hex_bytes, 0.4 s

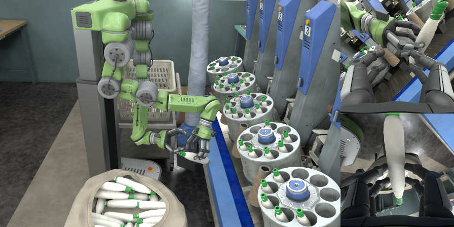R 147 837 1050, -28 87 -41, 57 -20 -80, 32, tips 19 -26 145, 18 22 145, -18 24 146, -18 -24 145. L 102 819 1134, 94 -13 -33, -15 69 -71, 53, tips 19 34 146, 18 -35 146, -18 -35 147, -18 35 146. Base. Camera 1566, 2 50 87, 100 -3 0

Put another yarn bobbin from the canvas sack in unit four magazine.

A07671576586740753DCC8008008008007F27F380080C80D8007FF80D9F184674B7D89188F9926800800800800800800800800800800800800800800800
